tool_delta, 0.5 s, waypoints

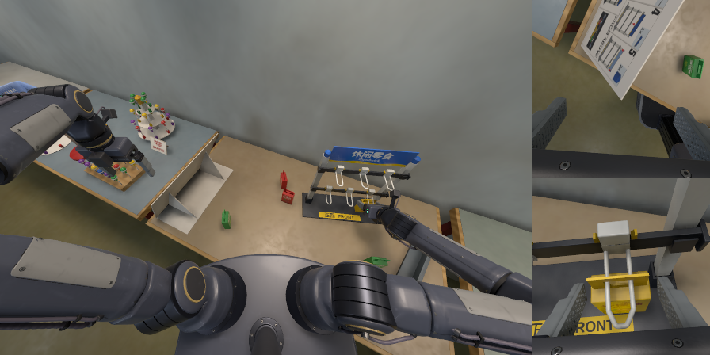R 451 705 359, 7 70 71, 99 1 -11, 72. L -411 429 327, 0 100 0, 100 0 0, 110. Base. Head 0 54. Camera 831, 0 81 58, 100 0 0

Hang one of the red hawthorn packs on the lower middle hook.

R499481429500488498500 L500500500 B500500500 E500500
